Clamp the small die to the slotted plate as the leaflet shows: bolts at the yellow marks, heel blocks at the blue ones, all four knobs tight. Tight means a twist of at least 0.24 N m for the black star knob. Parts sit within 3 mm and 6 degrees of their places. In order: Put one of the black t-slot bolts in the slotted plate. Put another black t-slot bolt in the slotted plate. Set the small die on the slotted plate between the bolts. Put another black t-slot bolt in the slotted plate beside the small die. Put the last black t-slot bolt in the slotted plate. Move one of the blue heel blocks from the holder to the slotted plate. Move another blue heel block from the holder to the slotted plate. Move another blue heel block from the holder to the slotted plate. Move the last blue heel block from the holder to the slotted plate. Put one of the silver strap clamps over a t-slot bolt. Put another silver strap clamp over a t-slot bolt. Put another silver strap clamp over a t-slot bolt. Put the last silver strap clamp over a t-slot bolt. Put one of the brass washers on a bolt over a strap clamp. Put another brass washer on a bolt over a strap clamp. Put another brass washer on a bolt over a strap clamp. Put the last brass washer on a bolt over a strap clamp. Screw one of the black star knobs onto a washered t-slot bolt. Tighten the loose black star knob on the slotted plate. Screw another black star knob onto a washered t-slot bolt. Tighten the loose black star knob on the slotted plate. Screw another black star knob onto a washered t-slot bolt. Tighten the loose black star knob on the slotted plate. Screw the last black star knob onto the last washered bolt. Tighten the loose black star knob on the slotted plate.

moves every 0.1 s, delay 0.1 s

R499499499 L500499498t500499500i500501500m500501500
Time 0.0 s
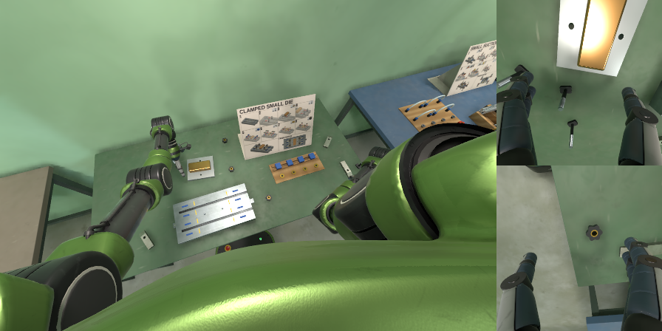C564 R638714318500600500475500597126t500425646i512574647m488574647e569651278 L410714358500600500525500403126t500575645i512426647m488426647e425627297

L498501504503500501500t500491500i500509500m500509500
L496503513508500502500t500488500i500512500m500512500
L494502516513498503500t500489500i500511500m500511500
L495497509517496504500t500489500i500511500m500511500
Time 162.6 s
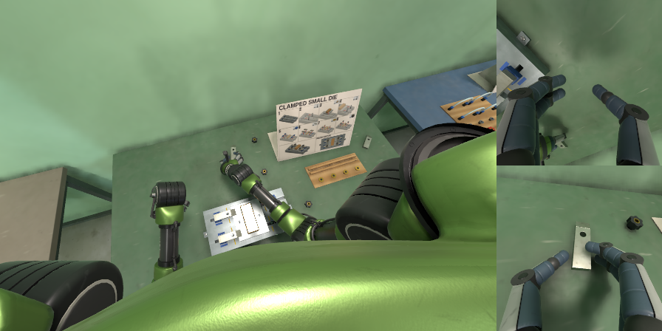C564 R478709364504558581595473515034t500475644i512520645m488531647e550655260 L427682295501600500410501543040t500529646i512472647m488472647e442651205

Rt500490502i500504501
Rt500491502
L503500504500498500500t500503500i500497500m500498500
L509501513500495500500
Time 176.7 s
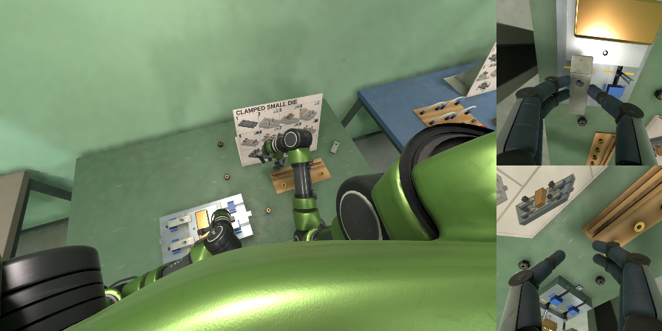C564 R524682341500600500594500467040t500470646i512527646m488528647e550654254 L478684272501600499470501595021t500519644i512481646m488481646e409647215

L502505499
L501505499499500499500
L501506499
L500507499
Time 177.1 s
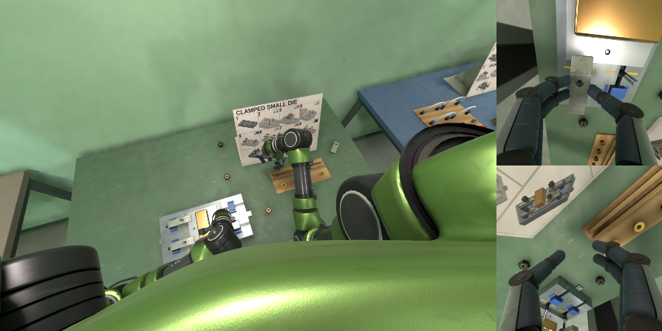C564 R524682341500600500594500467040t500470646i512527646m488528647e550654254 L478686272502600498470503596021t500519644i512481646m488481646e409647214

L500508499
L500510499
L500515499
L500519499
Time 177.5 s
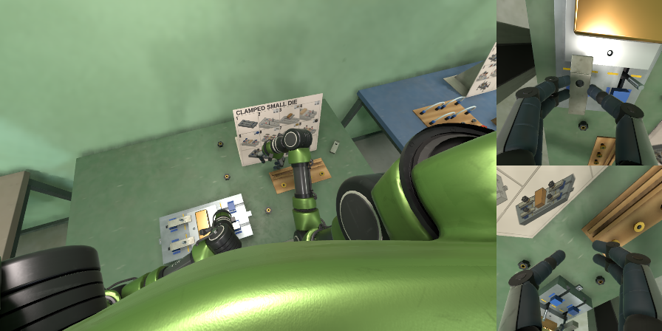C564 R524682341500600500594500467040t500470646i512527646m488528647e550654254 L478689272502600498470503595021t500519644i512481646m488481646e409646214

L500518499
L500514499
L500508500
hold
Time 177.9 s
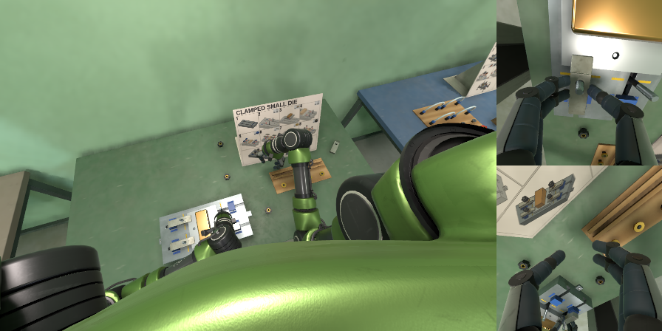C564 R524682341500600500594500467040t500470646i512527646m488528647e550654254 L478696272502600498470503595021t500519644i512481646m488481646e408646213

hold
hold
R511500503500498500500t500498500i500503500m500503500 Lt500486495i500514495m500514495
R523500509500496500500 Lt500499500i500501500m500501500
R540499517500491500500 Lt500501500i500499500m500499500
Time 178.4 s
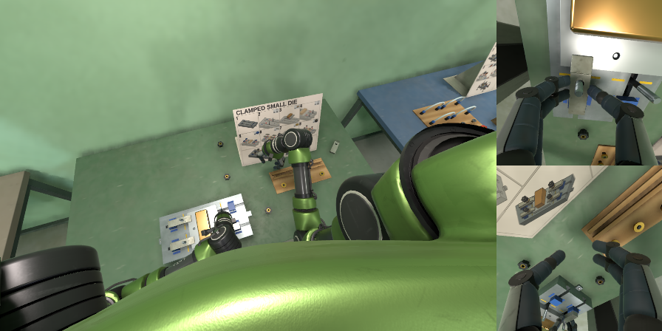C564 R525682341500600500594500467040t500470646i512528646m488528647e550654255 L478696272502600498470503595022t500520644i512481646m488481646e408646213

R553499522501486500500m500501500 Lt500502500i500497500m500497500
R564499526507480500500 Lt500503500i500496500m500496500
R569500527515475499500 L501498499t500506500i500493500m500493500
R569500525526470493500 L501488499t500507500
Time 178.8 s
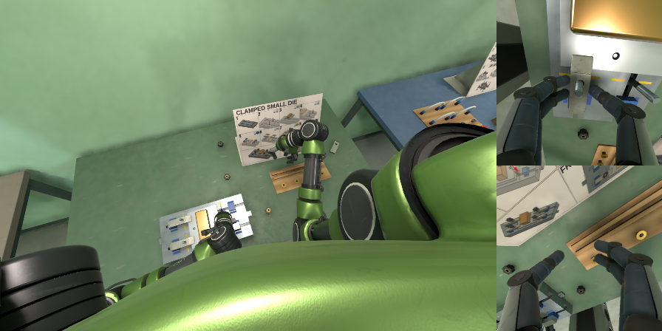C564 R541682348499600502598501482045t500468646i512530646m488530647e550655263 L478696272502600498470503595028t500523645i512478647m488478646e408646213

R566500523534467485500 L500476499t500504500
R556500519534463475500 L497461501500498500500
R546500516529460466500 L492452505500495501500t500501501
R536501513521456460500 L478453518500486501500
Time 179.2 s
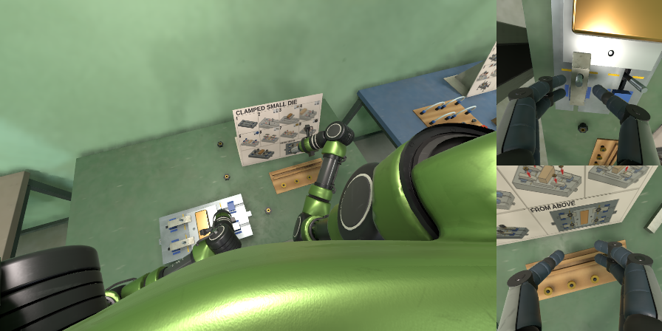C564 R565682358505593537597487519045t500468646i512530646m488530647e550655263 L478689272502600498470503595039t500528645i512472647m488472647e408646213

R531500511513455457500 L464463531500477501500
R527500510505454457500 L451482541500470501500
R525500510499453457500 L445499546501467501500
R525499510492452459500 L443513548501469502500
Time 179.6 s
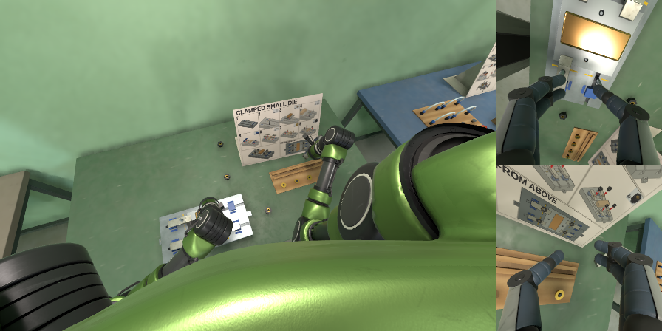C564 R577682363519576562557440556045t500468646i512530646m488530647e549655261 L468675281502600498449503586040t500529646i512472647m488472647e419649209

R525499511486452461500 L443521548501472502500
R528498512478453464500 L443525548501475502500
R531499515472454468500 L443528548501478503500
R538499519465455475500 L446530546501481503500
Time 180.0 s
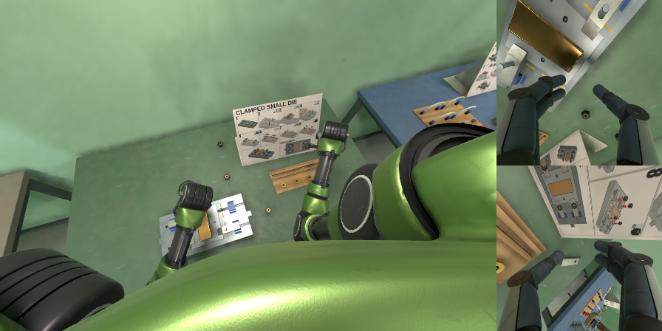C564 R587682367517576562486439578045t500468646i512530646m488530647e551654268 L448681298502600498422503563040t500529646i512472647m488472647e435652210

R545501523460458483500 L451532541501485502500
R551503525459467494500 L464528530502490501500
R554506525462476503500 L477524518502494501500
R552511523468482507500 L488517509501497502500
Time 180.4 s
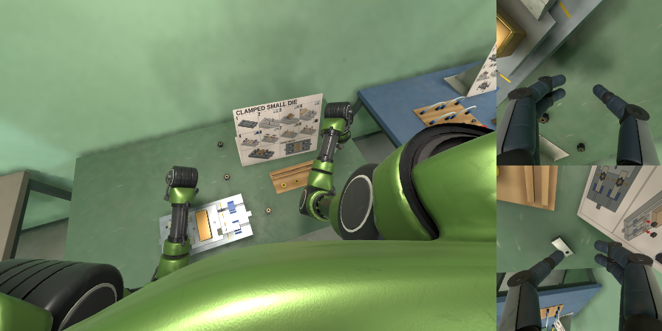C564 R602684374511595530436483575045t500468646i512530646m488530647e559649290 L430692313501600499411501546040t500529646i512472647m488472647e442654221

R547521519479481506500 L494510503
R535528514489481503500 L497504500501499501500
R519531507496483501500
R506525503500488499500
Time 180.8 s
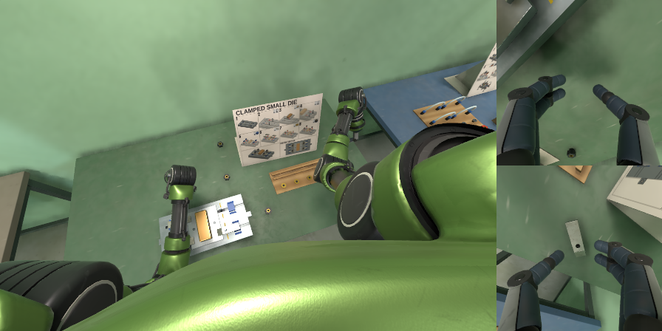C564 R618691380499600501420499561045t500468646i512530646m488530647e570637310 L427696315499600499410500544040t500529646i512472647m488472647e442654222

R499515500501493499500 L499500499
hold
hold
hold
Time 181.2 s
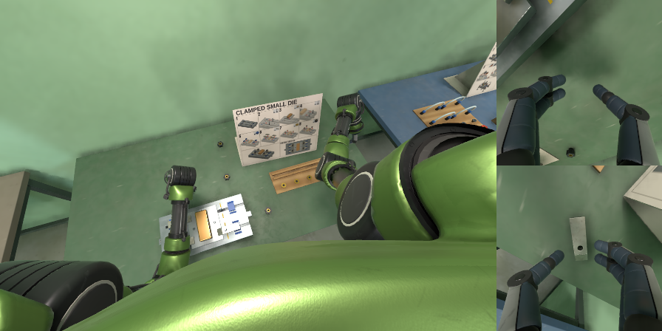C564 R620697381499600500414500551045t500468646i512530646m488530647e571637311 L427696315499600500410499543040t500529646i512472647m488472647e442654222

hold
R499507499
R499515499t500503500i500497500m500497500
R499523500501499499500t500508498i500495499m500494499
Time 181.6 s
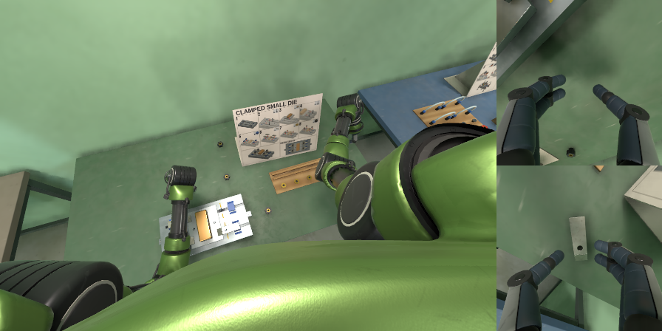C564 R620698381500600500414500551045t500468646i512530646m488530647e571637311 L427696315499600500410499543040t500529646i512472647m488472647e442654222

R499525500t500503500i500497500m500497500
R499523499t500509498i500494499m500493499
R499518499t500498501i500500501m500500501
R499511499m500501500
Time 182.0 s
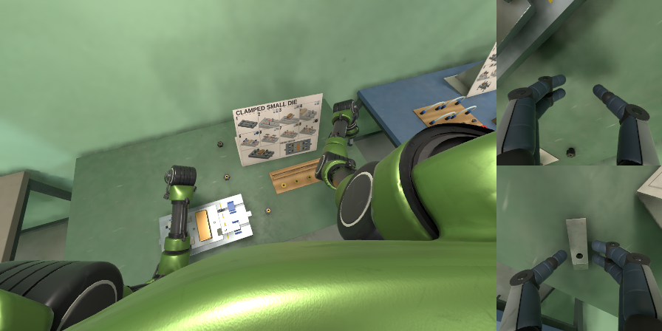C564 R620707381500600500414500551035t500474645i512526646m488526646e571636312 L427696315499600500410499543040t500529646i512472647m488472647e442654222

Rt500496501
Ri500501500
Rt500504500i500496500m500496500
Rt500505500i500495500
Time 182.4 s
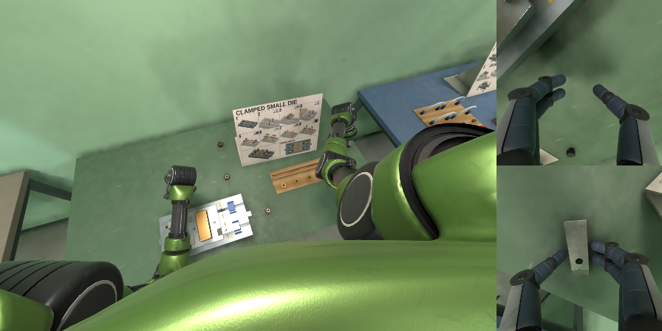C564 R620710382500600501414500551036t500473645i512526646m488527646e571636312 L427696315499600500410499543040t500529646i512472647m488472647e442654222

hold
Rt500505500i500495500m500495500
Rt500505500i500495500m500495500
Rt500505500i500495500m500495500
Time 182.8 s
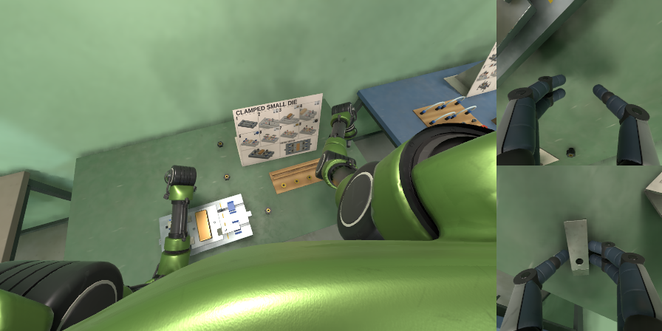C564 R620710382500600501414500551027t500477646i512521647m488521647e571636312 L427696315499600500410499543040t500529646i512472647m488472647e442654222

Rt500501500i500499500m500499500
Rt500512495i500491497m500491497
Rt500524489i500482493m500482493
Rt500532483i500475489m500475489
Rt500530484
R500499498i500475489
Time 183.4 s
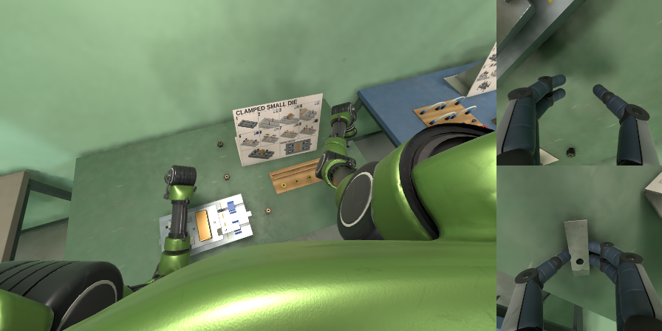C564 R620710382500600501414500551022t500481644i512519646m488519646e571636312 L427696315499600500410499543040t500529646i512472647m488472647e442654222

Rm500475489
Rt500528486
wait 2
R499488499
R499475499
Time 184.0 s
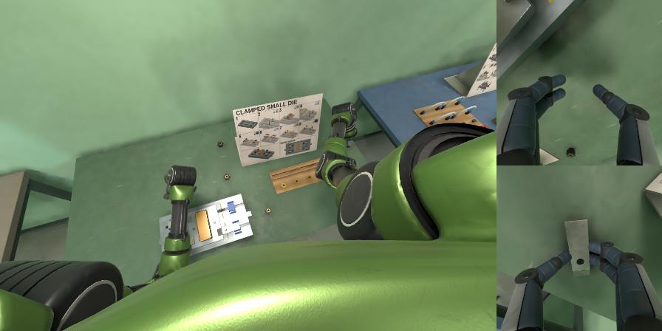C564 R620710381500600501414500551021t500481644i512519646m488520646e571636312 L427696315499600500410499543040t500529646i512472647m488472647e442654222

R495456497500498499500
R489443493500496500500
R476437486500494500500
R465440478500491500500
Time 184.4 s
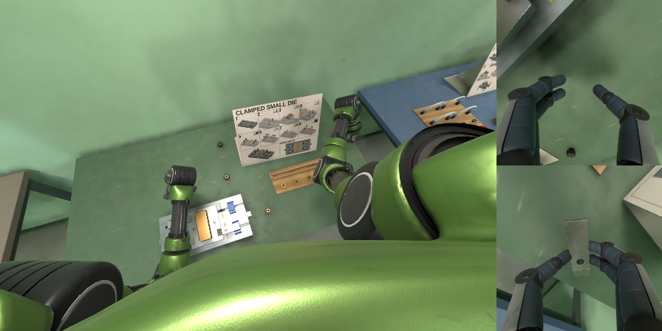C564 R618695380500600501412500548021t500481644i512519646m488520646e569638309 L427696315499600500410499543040t500529646i512472647m488472647e442654222

R452452470500489500500
R444464466499486501500
R438476462499484501500
R436485461499482501500
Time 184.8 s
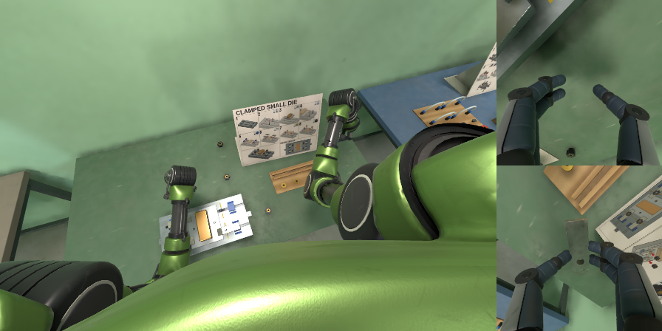C564 R601679371500600501406500535021t500481644i512519646m488520646e561646298 L427696315499600500410499543040t500529646i512472647m488472647e442654222

R434492459499480501500
R434496460499478501500
R434499459500476501500
R434500459500473501500
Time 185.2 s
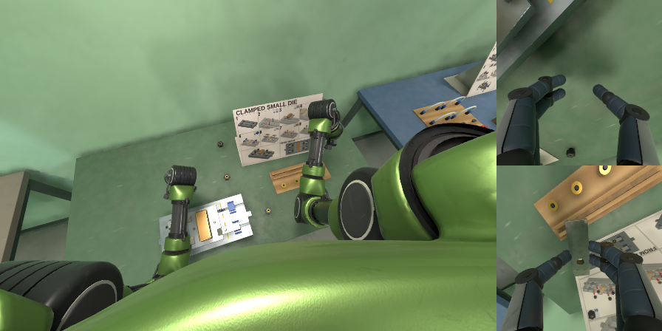C564 R578676357500600501401500511021t500481644i512519646m488520646e552652281 L427696315499600500410499543040t500529646i512472647m488472647e442654222

R434500459499471501500
R434499460499469501500
R434499460499467501500
R435500460499464502500
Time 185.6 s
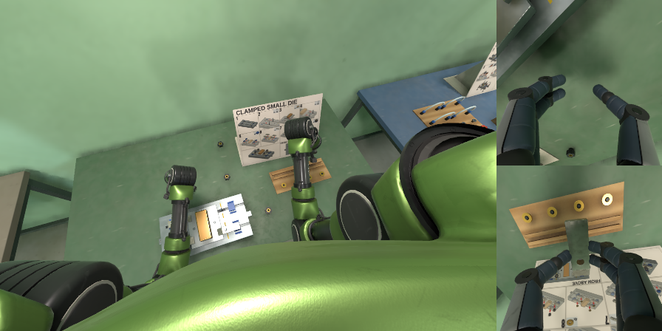C564 R555676343500600500403500476021t500481644i512519646m488520646e549655263 L427696315499600500410499543040t500529646i512472647m488472647e442654222

R435500460499462502500
R435500460499461502500
R434500460499460502500
R434500460499459502500
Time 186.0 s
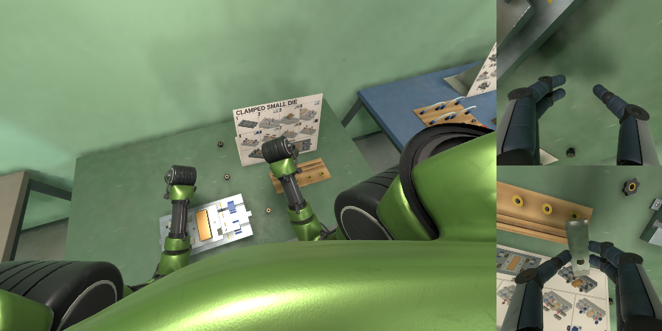C564 R532676330499600499423499436021t500481644i512519646m488520646e554654249 L427696316499600500410499543040t500529646i512472647m488472647e442654223

R434500460499458501500
R434500459499459501500t500527487i500474488m500474488
R434500459499460501500
R434500459498462502500
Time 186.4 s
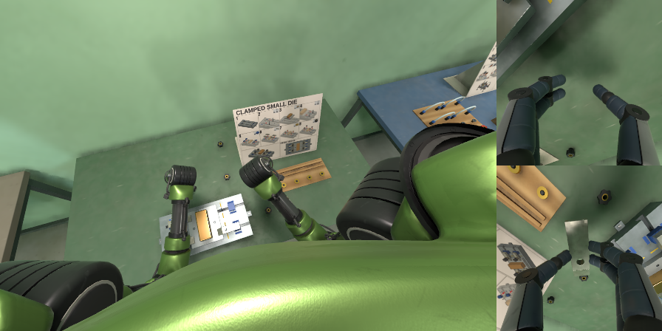C564 R509677316500600498463498407021t500481644i512519646m488519646e563653248 L427696316499600500410499543040t500529646i512472647m488472647e442654223

R434501460498464502500
R434502460499466501500
R436507461499469501500
R442512464499473501500
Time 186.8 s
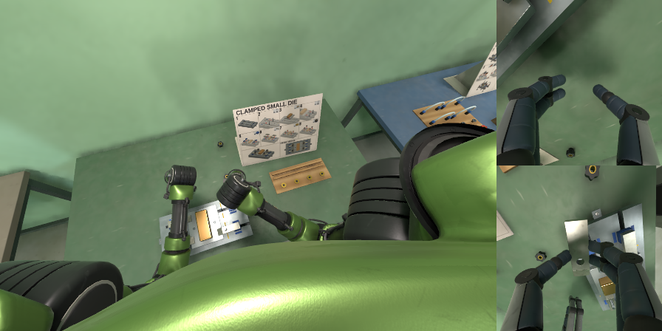C564 R486677302501600497506497400021t500481644i512519646m488519646e561654255 L427696316499600500410499543040t500529646i512472647m488472647e442654223

R457517473499481501500
R472519482499488501500
R487514491
hold
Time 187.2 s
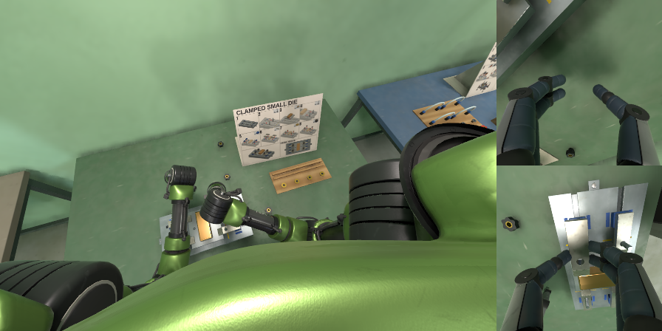C564 R472683294502600497528496404021t500481644i512519646m488519646e556655259 L427696316500600500410500543040t500529646i512472647m488472647e443654223

hold
R500499499500500501500
R500499499
hold
hold
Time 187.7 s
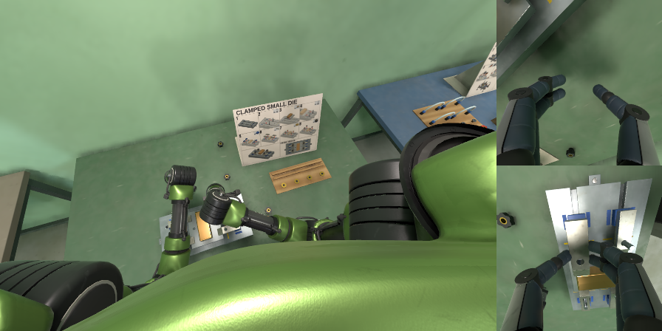C564 R471684293501600496529496404021t500481644i512519646m488519646e555654259 L427696316500600500410500543040t500529646i512472647m488472647e442654223

R501500498500499500500
R501502498501498501500
R501504498
R500504498
R500505499
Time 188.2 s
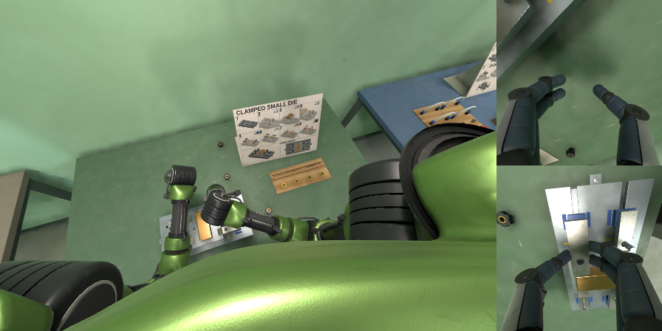C564 R471686293500600497530497405021t500481644i512519646m488519646e557654259 L427696316500600500410500543040t500529646i512472647m488472647e442654223

R500507499
R501509499
R501511499
R501514499
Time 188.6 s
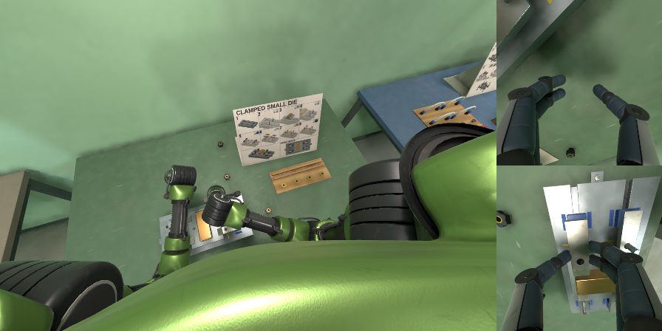C564 R471689293500600497530497405021t500481644i512519646m488519646e558654259 L427696316500600500410500543040t500529646i512472647m488472647e442654223

R501518499
R501517499
R500514499
R500508499
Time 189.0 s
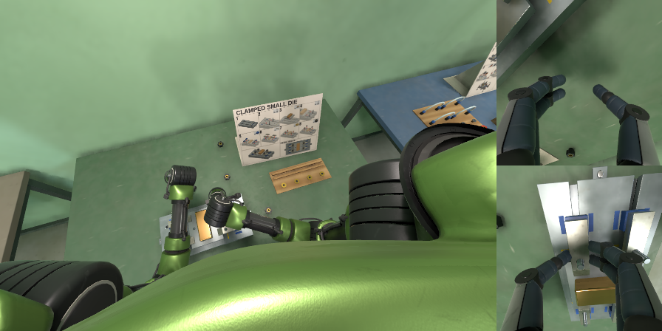C564 R471694293500600497530497405021t500481644i512519646m488519646e559654258 L427696316500600500410499543040t500529646i512472647m488472647e442654223

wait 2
R501500499
R502500499
hold
R502500500
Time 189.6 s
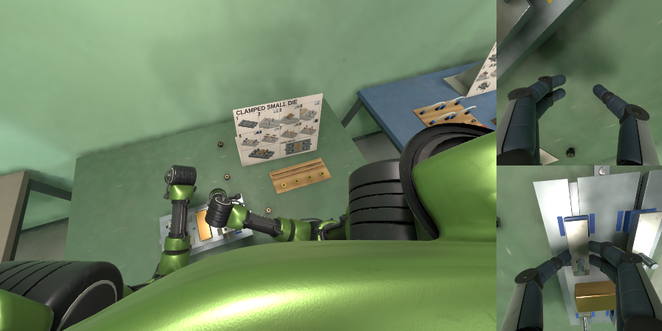C564 R471696293500600497530497405021t500481644i512519646m488519646e559654258 L427696316500600500410500543040t500529646i512472647m488472647e442654223

Rt500527488i500473488m500474488
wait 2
Rt500514495i500486495m500486495 L493492494500497500500
Rt500501500i500500501m500500501 L484484488500494500500
Rt500499500i500502500m500502500 L470473478501488501500
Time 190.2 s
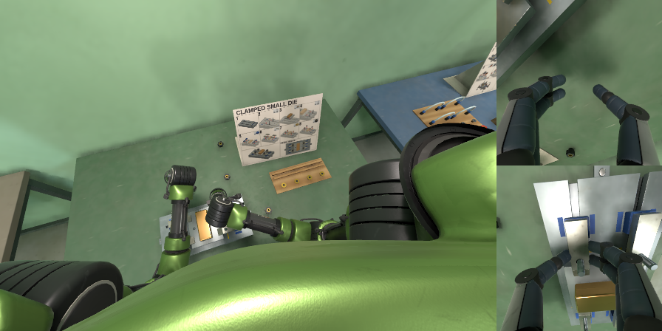C564 R472696293500600497530497405021t500480644i512519646m488519646e560654258 L427696315500600500409500543040t500529646i512472647m488472647e442654223

Rt500498500i500503500m500503500 L460465471501484502500
Rt500497499i500503499m500503499 L453458466501481503500
R501498499t500494500i500506500m500506500 L449455464501479503500
R501490499t500492500 L448454463501478504500
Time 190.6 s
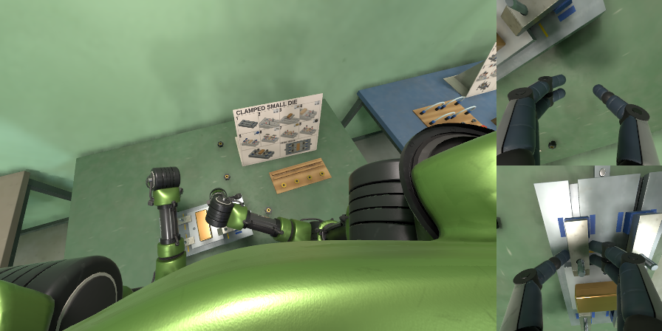C564 R472696293500600497530497405027t500478645i512522646m488522646e560654258 L414685307498600502404498526040t500529646i512472647m488472647e445654220

R501479499t500496501i500503500m500503500 L448453463501477504500
R505470501500502500500i500501500m500501500 L448453463501477505500
R513467505500504500500 L448453463500477506500
R530474512500509499500 L448454463500478506500
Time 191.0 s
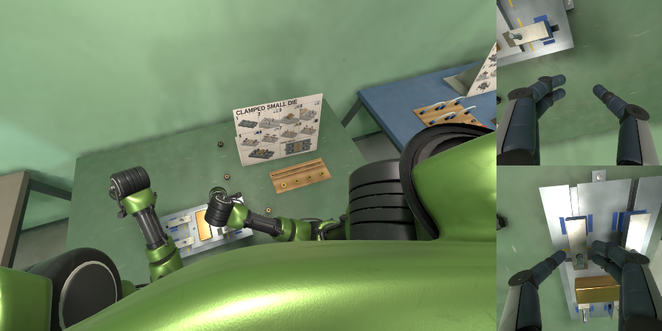C564 R472691293500600497530497405038t500472645i512527646m488527646e559654258 L395668294494600503400494499040t500529646i512472647m488472647e447654223

R547483519501515499500 L448453463500479507500
R560494524501520499500 L448453463500480507500
R565501527501524500500 L448452463499481508500
R566507527501527500500 L448453463499482508500
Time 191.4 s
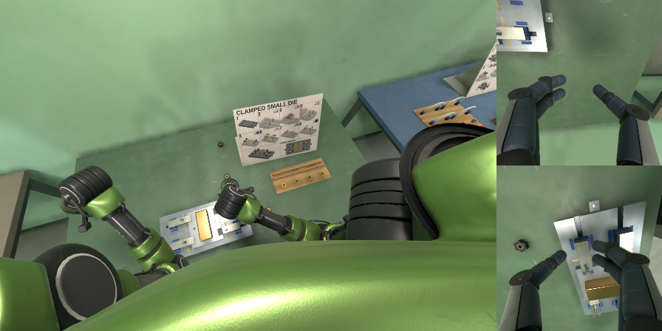C564 R486683299500600497515497401037t500472645i512527646m488527646e566653255 L377652281487599501404487474040t500529646i512472647m488472647e442655233

R566509528502529499500 L448453463498483508500
R566511527502531499500 L447453463498485507500
R566511527502532499500 L447453463498486507500
R566512527502534499500 L447453463498487507500
